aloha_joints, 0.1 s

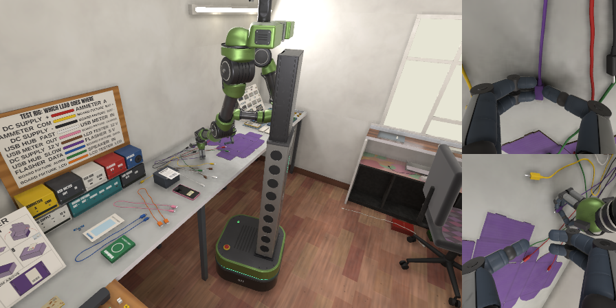R joints -12 -30 121 -5 -103 -4, 314 -185 927, 47 7 -88, 84 28 47, 27, tips 0 -22 129, 12 22 131, -12 21 130. L joints -42 19 50 19 -33 153, 455 -140 798, -3 2 -100, 55 -84 -3, 8, tips 0 13 126, 12 -12 129, -12 -11 130. Torso joints 787. Base. Camera -265 1282 1757, 28 -82 -50, -94 -34 2
[-0.728, 0.323, 0.869, 0.325, -0.570, 2.663, 0.06, 0.000, 0.013, 0.126, 0.012, -0.012, 0.129, -0.012, -0.011, 0.130, -0.218, -0.516, 2.117, -0.087, -1.800, -0.066, 0.21, 0.000, -0.022, 0.129, 0.012, 0.022, 0.131, -0.012, 0.021, 0.130, 0.787, 0.000, 0.000, 0.000]

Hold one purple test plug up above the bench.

[-0.727, 0.324, 0.855, 0.332, -0.567, 2.657, 0.00, 0.000, 0.009, 0.125, 0.012, -0.008, 0.128, -0.012, -0.008, 0.128, -0.217, -0.516, 2.118, -0.087, -1.801, -0.067, 0.21, 0.000, -0.022, 0.129, 0.012, 0.022, 0.131, -0.012, 0.021, 0.130, 0.786, 0.000, 0.000, 0.000]
